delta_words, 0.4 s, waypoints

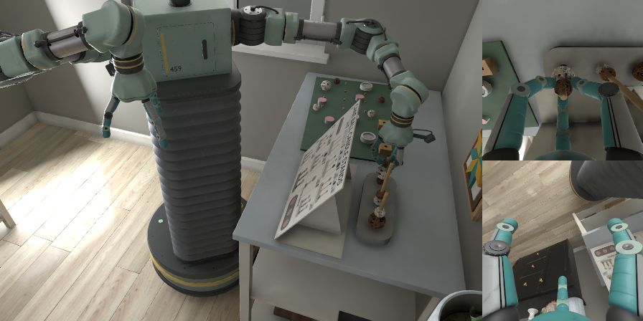R -232 486 698, 0 100 0, 97 0 26, 142, tips 0 -82 147, 71 41 147, -71 41 147. L 453 737 863, 0 100 0, 16 0 -99, 25, tips 0 23 146, 18 -10 146, -16 -9 146. Base. Camera 857, 0 65 76, 100 0 0

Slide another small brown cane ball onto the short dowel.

R right 0 L down 1 tipaway 0 close 15t500494497i494504497m506503497
